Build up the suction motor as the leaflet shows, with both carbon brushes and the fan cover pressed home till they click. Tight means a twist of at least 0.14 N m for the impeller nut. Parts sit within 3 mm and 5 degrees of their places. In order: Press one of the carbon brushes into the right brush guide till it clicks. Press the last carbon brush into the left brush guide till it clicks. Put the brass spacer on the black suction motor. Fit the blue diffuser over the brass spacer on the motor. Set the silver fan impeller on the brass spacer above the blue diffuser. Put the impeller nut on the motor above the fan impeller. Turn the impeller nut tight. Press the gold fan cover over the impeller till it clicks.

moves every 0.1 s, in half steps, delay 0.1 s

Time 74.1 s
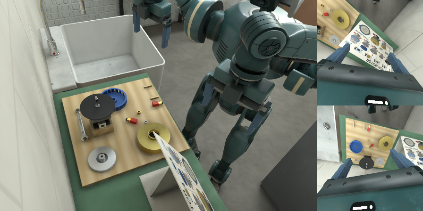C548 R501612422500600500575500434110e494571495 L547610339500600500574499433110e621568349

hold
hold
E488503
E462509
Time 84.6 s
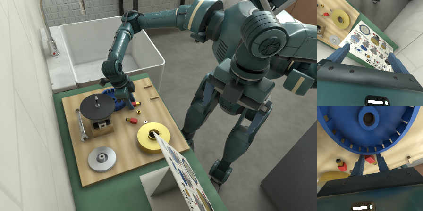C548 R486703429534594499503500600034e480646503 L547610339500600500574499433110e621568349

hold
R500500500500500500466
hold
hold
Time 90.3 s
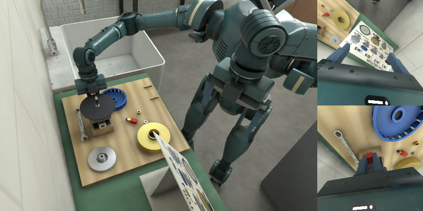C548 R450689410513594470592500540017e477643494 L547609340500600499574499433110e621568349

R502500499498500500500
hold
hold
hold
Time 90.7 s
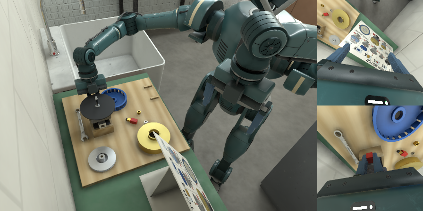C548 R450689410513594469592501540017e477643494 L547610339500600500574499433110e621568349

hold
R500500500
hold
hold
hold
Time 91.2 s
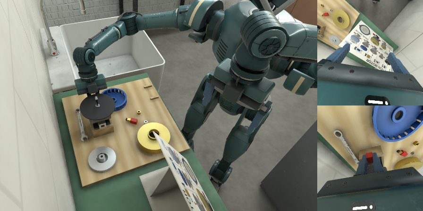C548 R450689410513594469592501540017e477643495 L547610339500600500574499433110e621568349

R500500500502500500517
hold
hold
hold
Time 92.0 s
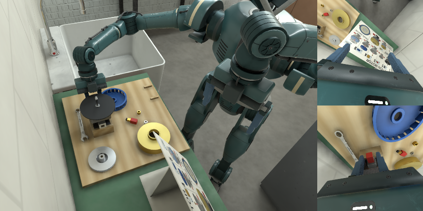C548 R450688411513594469592501540034e477642495 L547610339500600500574499433110e621568349

R483444537
R496442532500508498500
R517450523500522498500
R543466517500544500500
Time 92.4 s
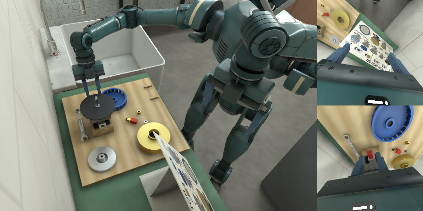C548 R449677418512594468593500536034e477638500 L547610339500600500574499433110e621568349

R569484514500564500500
R580498509500576500500
R578508500500584500500
R569518488500586500500
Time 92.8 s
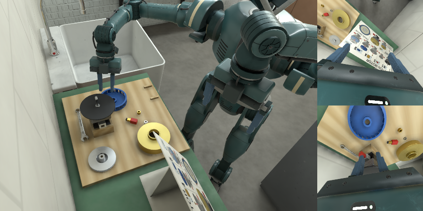C548 R463674421496594466599501490034e481634512 L547610340500600500574499433110e621568349

R560526481498586500500
R553530476499586498500
R548532470500586500500e483546426
R545534468500584500500e486548404
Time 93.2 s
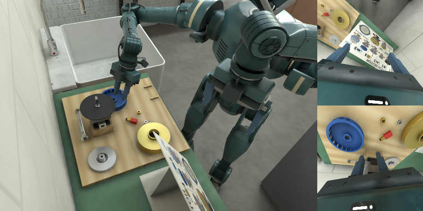C548 R476681416475594476570500428034e479641503 L547610340500600499574499433110e621568349

R545536466500586500500
R545536468500586500500
R544534469500582500500e506534399
R541532473500574502500e501506412
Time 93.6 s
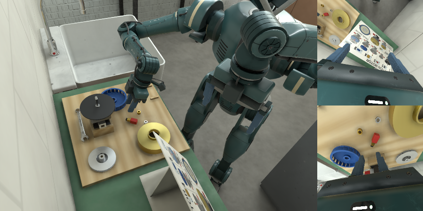C548 R484687410466594492523500403034e478649486 L547610339500600500574499433110e621568349

R534526477500562502500e499488426
R529520482500550500500e501490443
R520514486500536500500e501488461
R512508493498522500500e499488477
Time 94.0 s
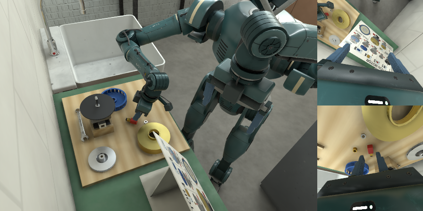C548 R491693405466594508479501402034e478649468 L547610339500600500574499433110e621568349

R505504497e500494492
hold
hold
hold
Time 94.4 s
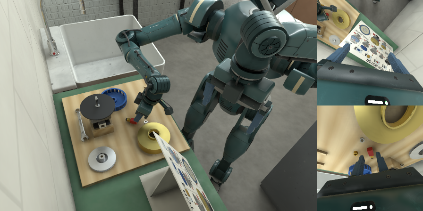C548 R492693405466594509475500403034e478648467 L547610339500600500574499433110e621568349

hold
hold
R499500498
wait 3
R495514503e497494503
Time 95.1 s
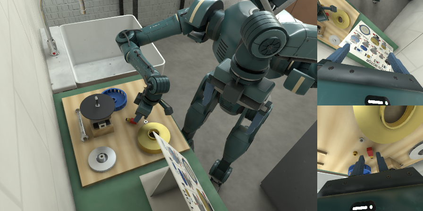C548 R492693404466594509475500403034e478648467 L547610339500600500574499433110e621568349

R489528504e494488507
R486534507e495494511
R486534505500500498500e500504510
R488530505
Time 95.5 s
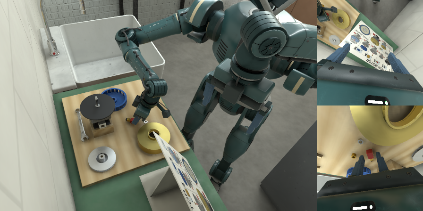C548 R490699405466594509475500403034e477647469 L547610339500600500574499433110e621568349

R491524504
R496514501
hold
R500500500
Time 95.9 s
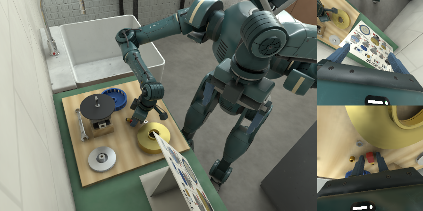C548 R488703405467594509475500403034e477648470 L547610339500600500574499433110e621568349

hold
R500500500500500500466
R500500500
hold
hold
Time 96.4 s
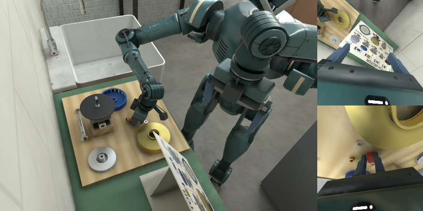C548 R488703406467594509475500403018e478648470 L547610339500600500574499433110e621568349

hold
hold
R500496500
R500478500
R500454500
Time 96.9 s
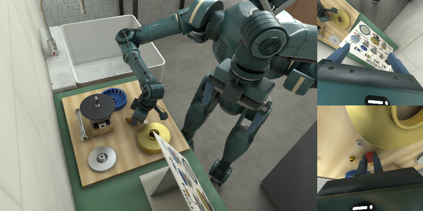C548 R488702406467594509475500403017e477648470 L547610339500600500574499433110e621568349

R500422498e486446490
R500400498500502500500e481412485
R495384488500508500500e482392481
R491388479500514498500e492396471
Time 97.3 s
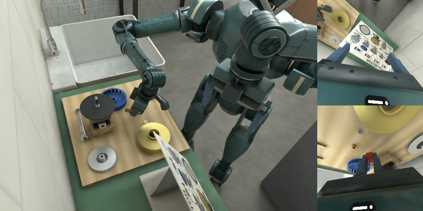C548 R488685405467594509474500403017e475638469 L547610339500600500574499433110e621568349

R480404456500528498500e505404452 Le498500500
R468426437500544500500e519408430
R460450416500556500500e531418413
R454468407500562502500e544436402
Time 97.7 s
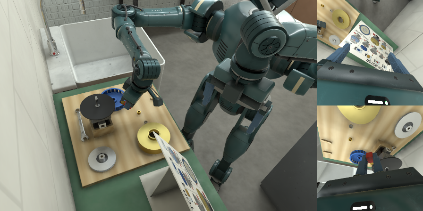C548 R483667395471594517451501413017e475617460 L547610339500600499574499433110e621568349

R454488409500560502500e548476401
R456500417500556502500e551506405
R461518429498550501500
R464536442498544501500
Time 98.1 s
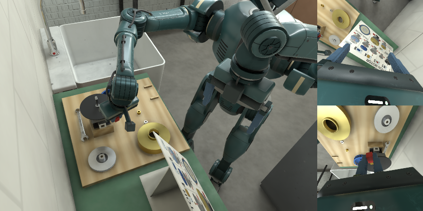C548 R474664377481594529419501441017e485610439 L547610339500600499574499433110e621568349

R471560468500532502500
R477580494500518502500
R482590514500508500500
R484582525
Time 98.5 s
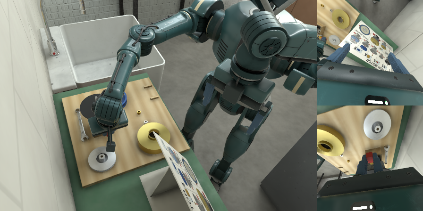C548 R468677371486594531409500459017e493618427 L547610339500600500574499433110e621568349

R488564526500500500500
R490542524
R491522519
R496510509e494496507
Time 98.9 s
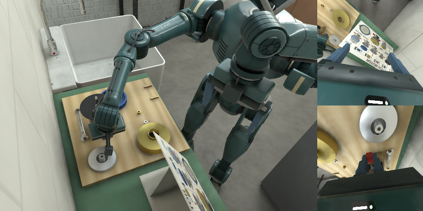C548 R465688377487594531409500460017e489625431 L547610339500600500574500433110e621568349

hold
hold
hold
R500498502502500500500
R496498507504500501500
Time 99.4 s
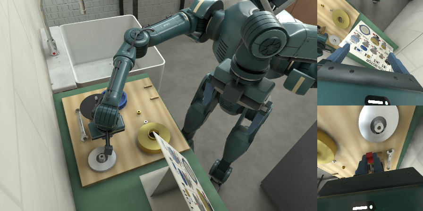C548 R465689377487594531409501460017e488624432 L547610339500600500574500433110e621568349

R494500509503500503500
R493500511503500503500
R493500511
R493500511502500500500
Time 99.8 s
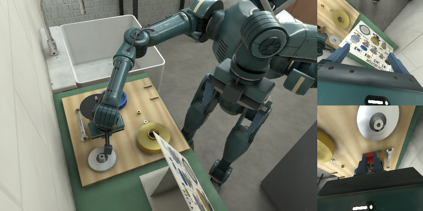C548 R464689379485593534409500460017e488624433 L547610339500600500574499433110e621568349

R493500511502500500500
R495500511
R493500513
R495498511
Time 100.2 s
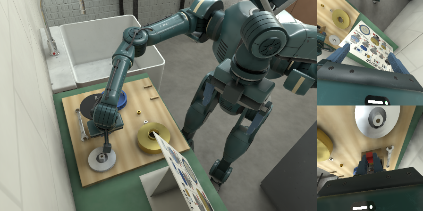C548 R463689381485593534409500459017e487624434 L547610339500600500574500433110e621568349

R495498513
R495496511
R495496511
R495496511
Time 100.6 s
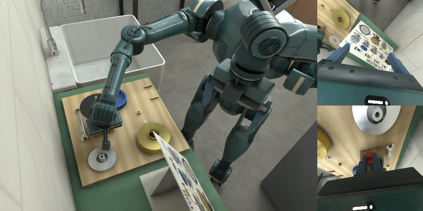C548 R462690383485593535409501459017e485624436 L547610339500600500574499433110e621568349

R495498511
R495498511
R495498513
R494500515
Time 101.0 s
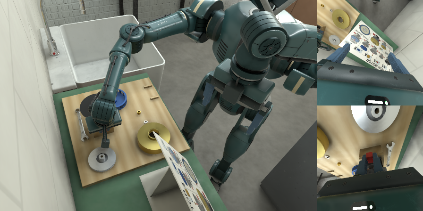C548 R461690384485593534409500459017e484624439 L547610339500600500574500433110e621568349

R491500519
R491500522
R488502524
R487504528
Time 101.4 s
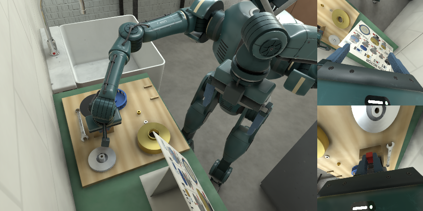C548 R461689385486594532409500459017e483624440 L547610339500600500574500433110e621568349

R500500502500500500500
hold
hold
hold
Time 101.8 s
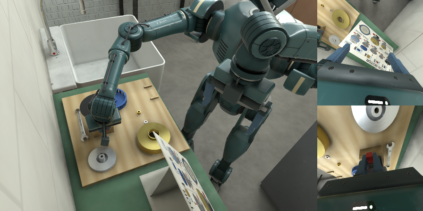C548 R461689385486594531409500459017e483624440 L547610340500600500574499433110e621568349

hold
hold
R500500500500500500500
hold
hold
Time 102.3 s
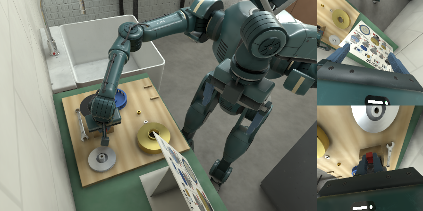C548 R461689385486594531409500459017e483624440 L547610339500600500574499433110e621568349

hold
R500500500500500500514
hold
hold
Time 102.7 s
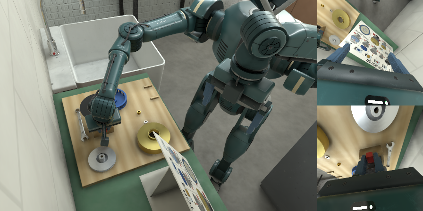C548 R461689385486594531409500459026e483624440 L547610339500600500574499433110e621568349

R502500500
R502496499
R508482483500498500500
R516466469
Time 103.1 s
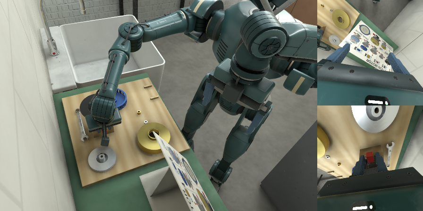C548 R462689384486594531409500459031e483624440 L547610339500600500574499433110e621568349

R519450461
R520440468
R531446489498496500500
R548462514495494497500
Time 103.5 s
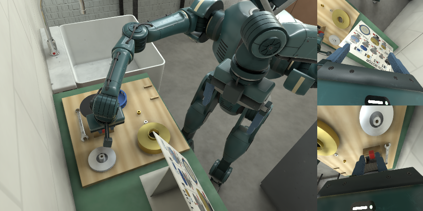C548 R467677378485594531409500457031e486619435 L547610339500600500574500433110e621568349

R567484539491490496500e461478567
R581500558487486493500
R578520578486482490500
R564536593482480488500
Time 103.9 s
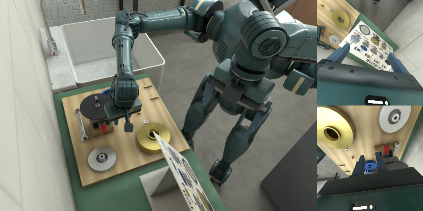C548 R480675386486596522413499450031e480616446 L547610339500600500574500433110e621568349

R545554603481478485500
R531560604481478485500
R521558593485480486500e488524618
R516548578489482487500
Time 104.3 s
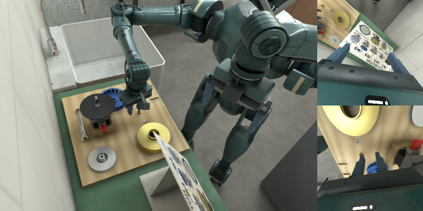C548 R489686407493599507422499437031e473622472 L547610340500600500574500433110e621568349

R511538558492486490500
R509528541494490492500
R505516524
R502506511499498498500
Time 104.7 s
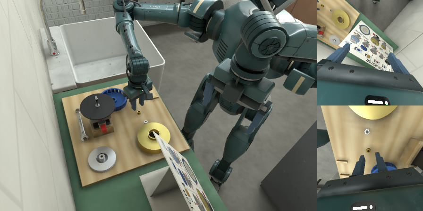C548 R492693418499600501428500430031e473625489 L547610339500600500574499433110e621568349

hold
hold
hold
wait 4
R502516499
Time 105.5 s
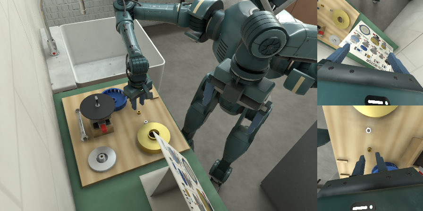C548 R492693419499600500429500430031e473625491 L547610339500600500574499433110e621568349

R504530499
R504538499
R503536497
R502532499
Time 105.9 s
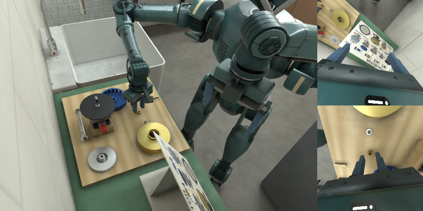C548 R493699419500600500429500430031e473627490 L547610339500600500574499433110e621568349

R502526499500502498500
R500514500
R500504500500500500500
R500500500
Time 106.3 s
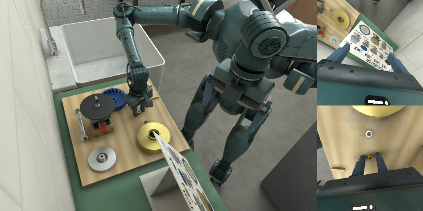C548 R493704418500600501428501431031e473629488 L547610339500600500574499433110e621568349

hold
R500500500500500500469
hold
hold
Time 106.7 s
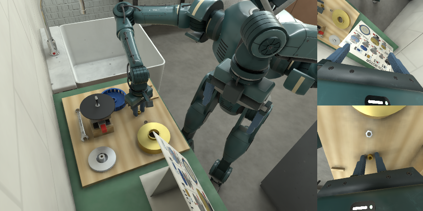C548 R493704418500600501428500430023e473629488 L547610339500600500574499433110e621568349

hold
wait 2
R500496500
R500478500
R498454500
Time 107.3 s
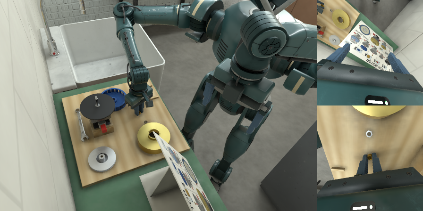C548 R493703418500600501428500430014e473629488 L547610339500600500574499433110e621568349

R497428497e499468506
R493410494e498464508
R477402486e498464501
R457400475e500464492 Le500496500
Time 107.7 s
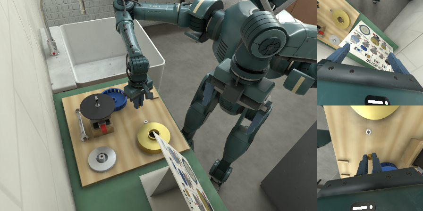C548 R492690418500600500428500430014e473624490 L547610339500600500574499433110e621568349

R440402465e498464481
R433408461498500500500e500468475
R428410458e500470467
R425414460500500500500e501468455
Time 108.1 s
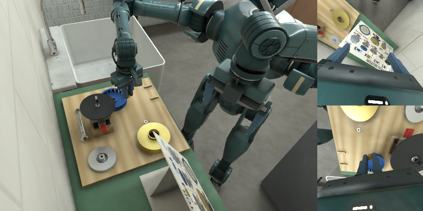C548 R479667411500600500428500430014e473615485 L547610339500600500574499433110e621568349

R424426457e502470449
R426446458e504478450
R429470460e504486448
R440496467e504494456
